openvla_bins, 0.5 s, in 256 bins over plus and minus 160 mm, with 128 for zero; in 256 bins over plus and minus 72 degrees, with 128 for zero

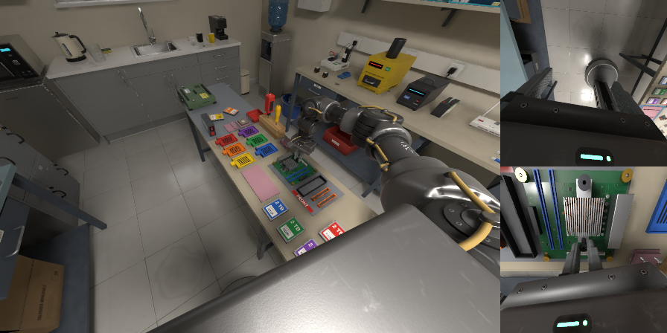R 248 -45 862, 0 64 77, -70 -54 46, 15. L -549 50 302, 0 64 77, 92 -30 25, 110. Base. Camera 701, 0 -64 -77

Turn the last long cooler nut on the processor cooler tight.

128 128 128 128 102 97 69 128 128 128 128 128 128 255 128 128 128
